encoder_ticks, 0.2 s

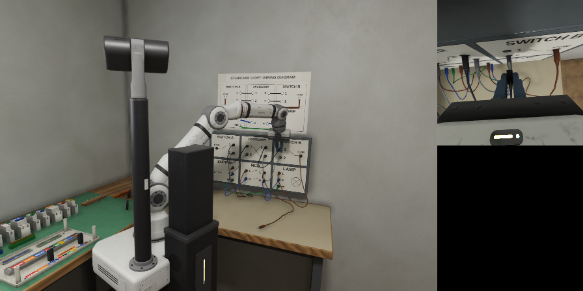R joints 111 37 55 15 69 -39, -143 -686 315, 11 -39 -92, -96 -27 0, 11. Torso joints 480. Base. Camera -730 605 556, 61 -78 -16, -79 -62 2
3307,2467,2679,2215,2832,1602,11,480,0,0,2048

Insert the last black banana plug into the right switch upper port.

3304,2479,2662,2214,2834,1606,0,480,0,0,2048
